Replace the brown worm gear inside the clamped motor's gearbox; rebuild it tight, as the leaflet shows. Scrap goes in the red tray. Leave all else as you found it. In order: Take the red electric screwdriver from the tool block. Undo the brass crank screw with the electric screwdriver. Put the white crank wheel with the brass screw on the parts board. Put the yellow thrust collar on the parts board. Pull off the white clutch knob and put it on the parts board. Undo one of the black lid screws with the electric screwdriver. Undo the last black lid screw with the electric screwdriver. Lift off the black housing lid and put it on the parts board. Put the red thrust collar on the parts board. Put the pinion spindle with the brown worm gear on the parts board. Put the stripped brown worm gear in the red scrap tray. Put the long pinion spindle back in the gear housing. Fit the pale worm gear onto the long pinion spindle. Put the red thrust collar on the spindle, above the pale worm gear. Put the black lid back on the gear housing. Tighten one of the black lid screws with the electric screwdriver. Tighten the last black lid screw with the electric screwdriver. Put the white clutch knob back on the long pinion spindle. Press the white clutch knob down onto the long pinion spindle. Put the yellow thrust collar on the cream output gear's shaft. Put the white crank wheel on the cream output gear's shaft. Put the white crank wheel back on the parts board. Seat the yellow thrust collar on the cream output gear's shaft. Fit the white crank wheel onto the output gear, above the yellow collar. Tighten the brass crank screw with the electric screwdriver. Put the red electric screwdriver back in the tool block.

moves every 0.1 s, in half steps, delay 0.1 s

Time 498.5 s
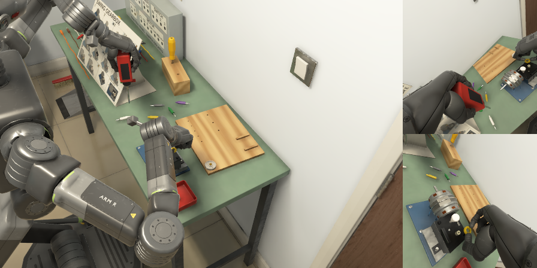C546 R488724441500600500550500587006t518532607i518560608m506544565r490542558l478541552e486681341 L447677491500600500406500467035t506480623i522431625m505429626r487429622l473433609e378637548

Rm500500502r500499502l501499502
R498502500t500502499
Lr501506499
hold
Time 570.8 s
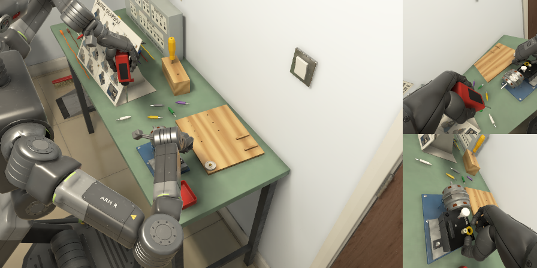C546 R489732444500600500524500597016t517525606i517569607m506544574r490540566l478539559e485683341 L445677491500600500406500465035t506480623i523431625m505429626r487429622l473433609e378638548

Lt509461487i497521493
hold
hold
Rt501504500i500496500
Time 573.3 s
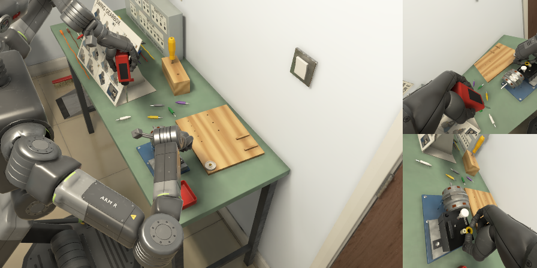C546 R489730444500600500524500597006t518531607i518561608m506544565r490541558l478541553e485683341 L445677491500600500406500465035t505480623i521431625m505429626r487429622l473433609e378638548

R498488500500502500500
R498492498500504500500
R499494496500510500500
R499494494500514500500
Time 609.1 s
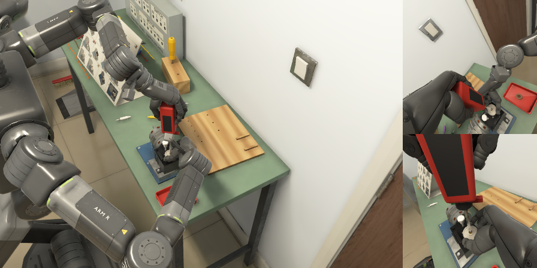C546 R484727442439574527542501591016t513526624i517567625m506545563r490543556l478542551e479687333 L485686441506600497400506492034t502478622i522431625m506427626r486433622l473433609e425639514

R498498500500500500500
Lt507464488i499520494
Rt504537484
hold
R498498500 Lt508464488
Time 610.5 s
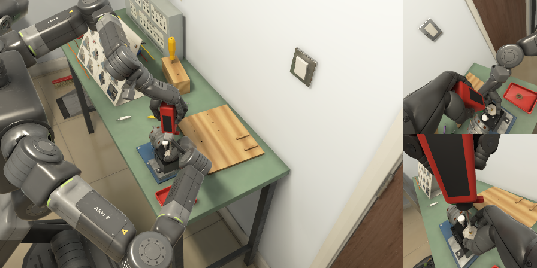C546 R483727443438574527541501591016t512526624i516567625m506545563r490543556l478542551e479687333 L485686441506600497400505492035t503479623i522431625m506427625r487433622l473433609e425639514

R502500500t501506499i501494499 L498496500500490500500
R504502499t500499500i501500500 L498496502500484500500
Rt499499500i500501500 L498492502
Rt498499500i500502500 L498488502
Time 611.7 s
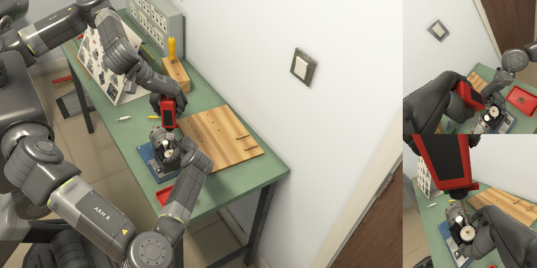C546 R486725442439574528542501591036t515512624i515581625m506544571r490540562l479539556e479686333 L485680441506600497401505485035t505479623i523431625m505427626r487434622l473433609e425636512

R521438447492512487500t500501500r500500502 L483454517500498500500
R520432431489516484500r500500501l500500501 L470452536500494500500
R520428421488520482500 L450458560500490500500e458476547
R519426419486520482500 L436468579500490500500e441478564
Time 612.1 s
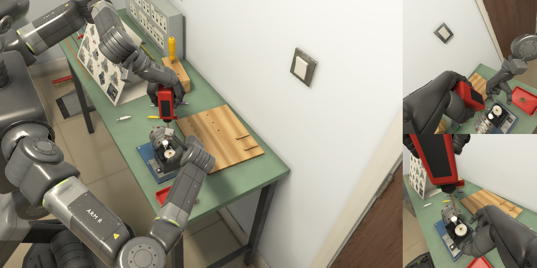C546 R490715432447580528549502587032t515514624i515579625m506543574r490540565l479539559e476677324 L483672444506600497402505483035t505479623i523431625m505427626r487434622l473433609e422632514

R521424419486520480500 L430472591500488500500
R522426421486520480500 L428474593500488500500
R522430425486518482500 L428474593500486502500
R518438432489516486500 L428474591500488502500
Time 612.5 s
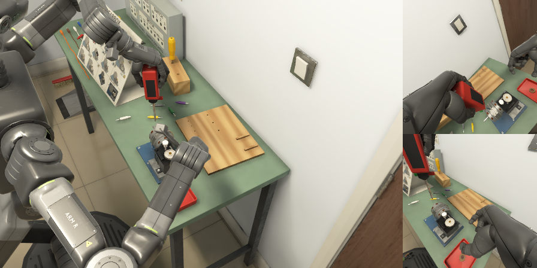C546 R496701416462588527561502579032t515514624i515579625m506543574r490540566l479539560e467664312 L470666461506600497403506475035t505479623i523431625m505428626r487434622l473433609e410629528

R514448444492514487500 L428474593500488502500
R510460457492510489500 L432474594500488502500e406502554
R507474472493506493500 L442474603500486502500
R505484485497504496500 L459474607502488502500
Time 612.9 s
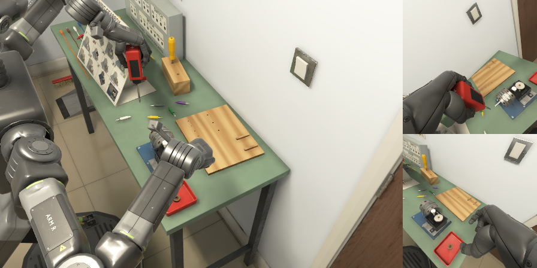C546 R500691404473593525569501573032t515514624i515579625m506543574r490540566l479539560e459656306 L456662479506600498406505467035t505479623i523431625m505428626r487434622l473433609e392631540

R503492493 L485480613500488502500
L509484612500490502500
L535488609500492500500
L550490605502494500500
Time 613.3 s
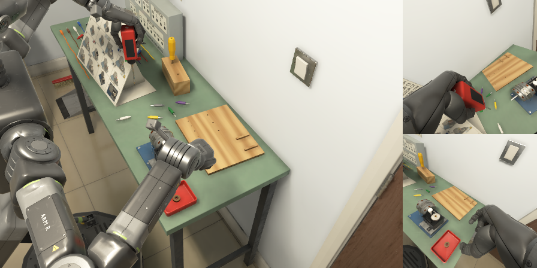C546 R500688401475594524570500571032t515514624i515579625m506543574r490540566l479539560e457655305 L452658500505600498409504460035t505479623i523431625m505428626r487434622l473433609e376635548

L562492602500494500500e499514504
L566492600500494500500e508508500
L567492597502494500500e520504496
L567492595502494500500t510462487i498521493e524506496
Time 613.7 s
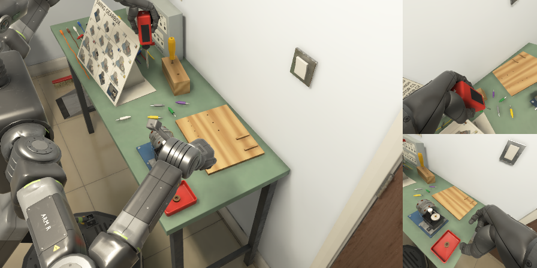C546 R500689402475594524570500571032t515514624i515579625m506543574r490540566l479539560e457655305 L463657521505600498410504456035t505479623i523431625m505428626r487434622l473433609e375639549

L565492596502494498500e531502492
L567496595502494498500e537500489
L564506594r500499501
L559526585502496500500
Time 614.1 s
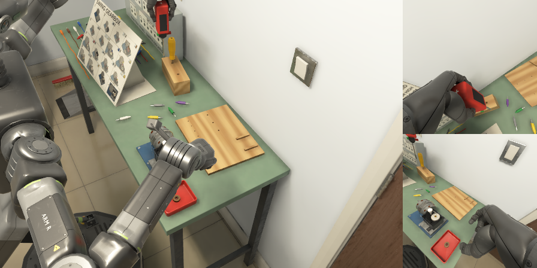C546 R501689402475594524570500571032t515514624i515579625m506543574r490540566l479539560e457655305 L476656540505600499412504453035t506479623i523431625m505427626r487437621l473433609e381639548

L547560564
L532588543t509463487r500504499
L521596527
L514586518r500502499e499538506
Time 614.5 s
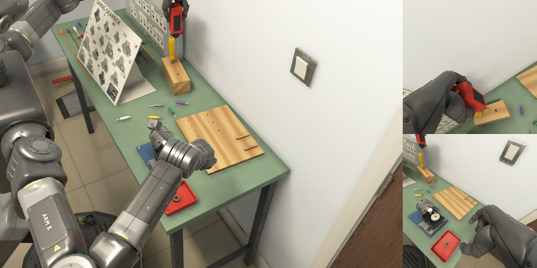C546 R501689402475594524570500571032t515514624i515579625m506543574r490540566l479539560e457655305 L486667554504600499413503451035t506479623i523431625m505427626r487436621l473433609e387644547

L508568509500500498500r500497501e495528505
L503552504e493522503
Re502502502 L500532500r500499500e494516503
L498514498
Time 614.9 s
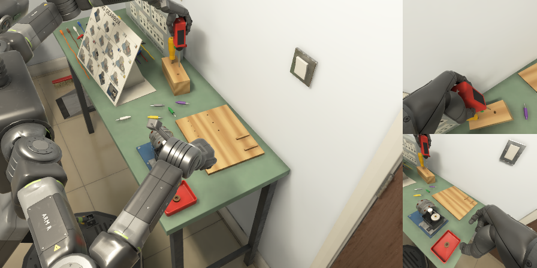C546 R501689402475594524570500571032t515514624i515579625m506543574r490540566l479539560e457655305 L488683556505600499413504451035t506479623i523431625m505427626r487436622l473433609e387651548

L496506499r501502499
Lr501503499
hold
hold
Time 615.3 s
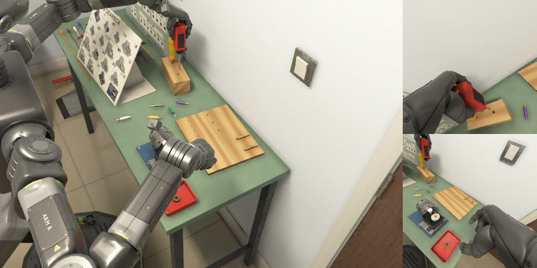C546 R501689402475594524570500571032t515514624i515579625m506543574r490540566l479539560e457655305 L488685556505600499413504451035t506479623i523431625m505427626r488438621l473433609e386652548

L494500499500498498500
L492504500498498498500
L486514501495498497500
L484520501493498497500
L488520500495500497500
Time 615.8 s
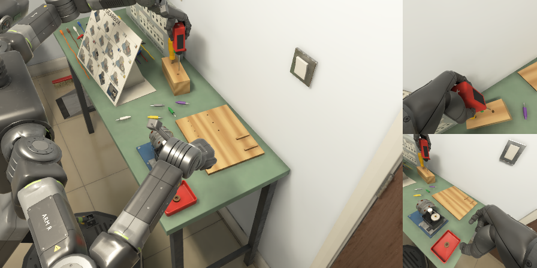C546 R501689402475594524570500571032t515514624i515579625m506543574r490540566l479539560e457655305 L487687556506600498413504450035t506479623i523431625m505427626r488438621l473433609e385653549

L494514499498500498500
L498514498
L498518498
L498526500
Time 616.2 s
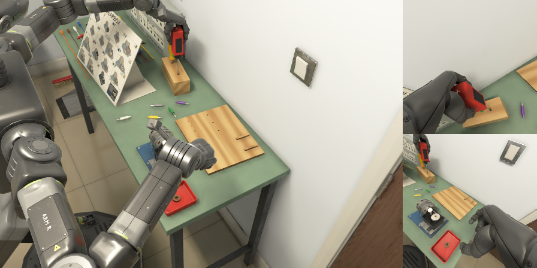C546 R501689402475594524570500571032t515514624i515579625m506543574r490540566l479539560e457655305 L486691556507600496414504450035t506479623i523431625m505427626r488438621l473433609e383656549

L498534500r500501500
L498540500
L498538498
L496532499
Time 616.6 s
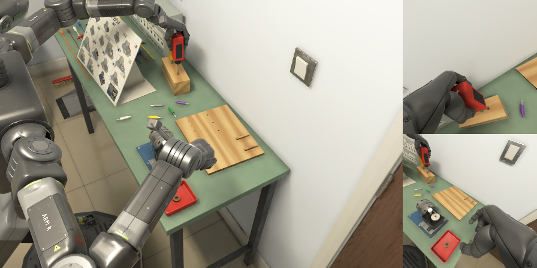C546 R501689402475594524570500571032t515514624i515579625m506543574r490540566l479539560e457655305 L486698556507600496414504450035t506479623i523431625m505427626r488438621l473433609e383659550

L498524498r499500500
L498514500
L498508500
L498500500
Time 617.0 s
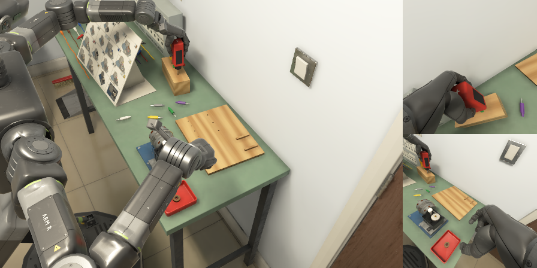C546 R501689402475594524570500571032t515514624i515579625m506543574r490540566l479539560e457655305 L486704556507600496414504450035t506479623i523431625m505427626r487438621l473433609e382662550

hold
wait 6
L498496498t504480496i498511497m500508498
Lt501500500i500501500m500501500
Lt500501500i500499500m500499500r500499500l500499500
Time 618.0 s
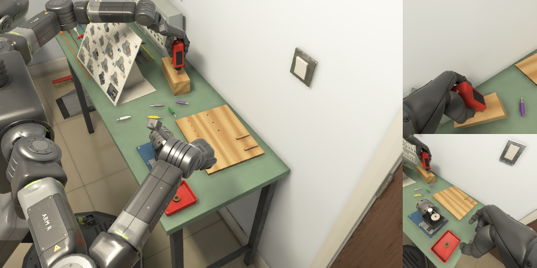C546 R501689402475594524570500571032t515514624i515579625m506543574r490540566l479539560e457655305 L486705556507600496414504450036t506480623i522431625m505427626r487438621l473433609e382662550

Lt500501500i501498500m500498500r500498500l500498500
Lt500501500i500498500m500497500r500497500l500497500
Lt500501500i500497500m500497500r500496500l500496500
Lt504507500i499492500m500493499r500489500l500487500
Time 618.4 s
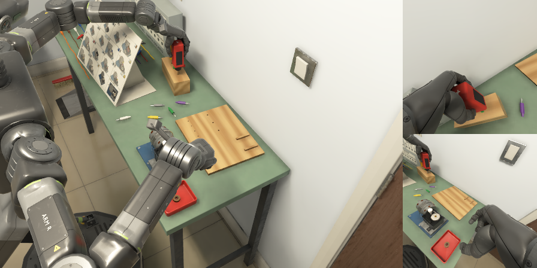C546 R501689402475594524570500571032t515514624i515579625m506543574r490540566l479539560e457655305 L486705556507600496414504450041t506482623i523428626m505424626r487435621l473431609e382662550

Lt506510500i499488500m499489499r500482501l500484500
Lt507514501i499484500m499485499r500477500l500481499
Lt505511501i499487500r501482500l500487498
Lm500494500
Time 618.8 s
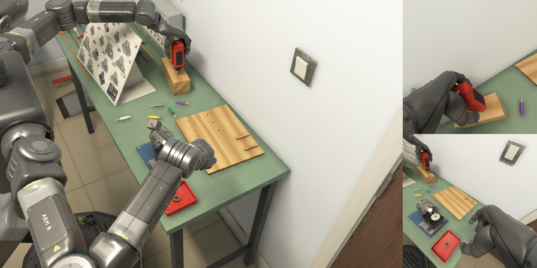C546 R501689402475594524570500571032t515514624i515579625m506543574r490540566l479539560e457655305 L486705556507600496414504450067t512494624i522414626m504411625r487415622l472411609e382662550

Lt502502500l500497499
hold
Lt501500500r500499500
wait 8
L498496500
hold
L498492500e500490500
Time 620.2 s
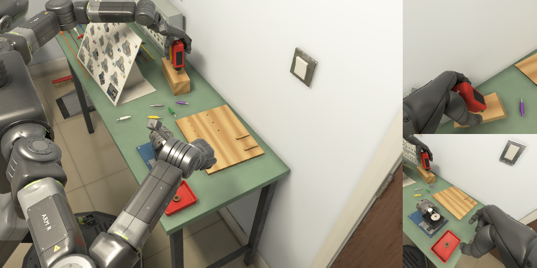C546 R501689402475594524570500571032t515514624i515579625m506543574r490540566l479539560e457655305 L486705556507600496414504450075t515498624i521408626m504408625r488408621l472406608e382662550

L498486500
L498472500
L498458500
L498436500
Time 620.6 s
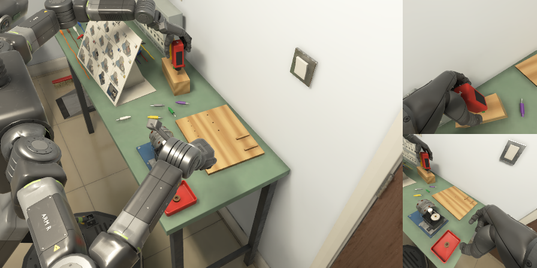C546 R501689402475594524570500571032t515514624i515579625m506543574r490540566l479539560e457655305 L486702556507600496414504450075t515498624i521408626m504408625r488408621l472406608e382660550

L498416500
L489406496
L475404486e484458501
L455418476
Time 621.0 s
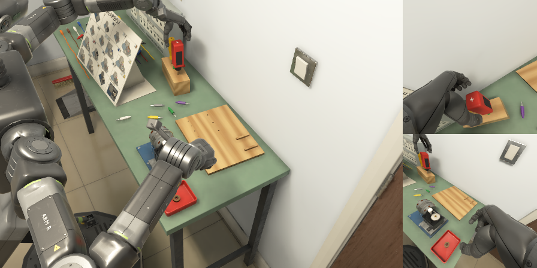C546 R501689402475594524570500571032t515514624i515579625m506543574r490540566l479539560e457655305 L486688556507600496414504450075t515498624i521408626m504408625r488408621l472406608e383655549

L436440465
L432466464
L441474466
L457480476
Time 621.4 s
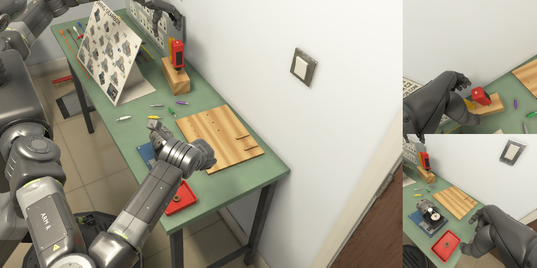C546 R500689402475594524570500571032t515514624i515579625m506543574r490540566l479539560e457654305 L475675550508600496414505450075t515498624i521408626m504408625r488408621l472406608e375649551

L471486485
L484492491
hold
hold
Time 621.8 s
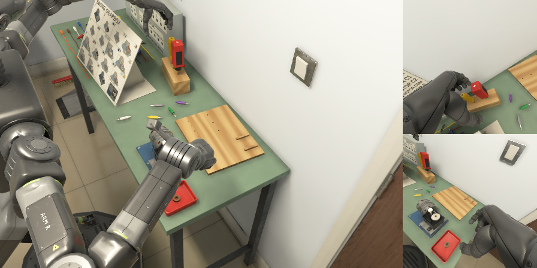C546 R500689402475594524570500571032t515514624i515579625m506543574r490540566l479539560e457654305 L469672546508600496414505450075t515498624i521408626m504408625r488408621l472406608e370649552

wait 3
L498500502
L500500502
hold
hold
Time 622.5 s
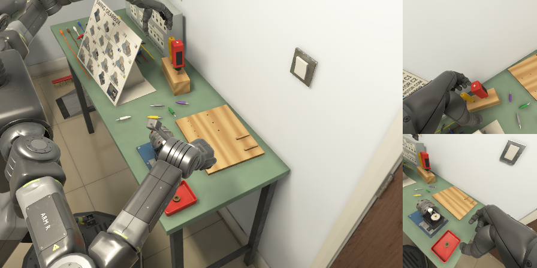C546 R500689402475594524570500571032t515514624i515579625m506543574r490540566l479539560e457654305 L469672546507600496414504450075t515498624i521408626m504408625r488408621l472406608e370649552

L498500500
hold
hold
hold
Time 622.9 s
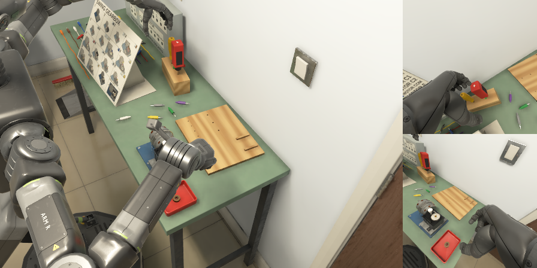C546 R500689402475594524570500571032t515514624i515579625m506543574r490540566l479539560e457654305 L469673546507600496414504450075t515498624i521408626m504408625r488408621l472406608e370649552

hold
hold
hold
hold
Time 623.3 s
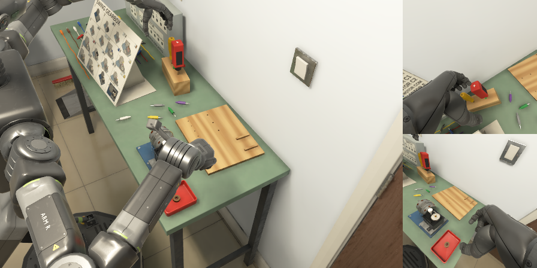C546 R500689402475594524570500571032t515514624i515579625m506543574r490540566l479539560e457654305 L469673546507600496414504450075t515498624i521408626m504408625r488408621l472406608e370649552

done
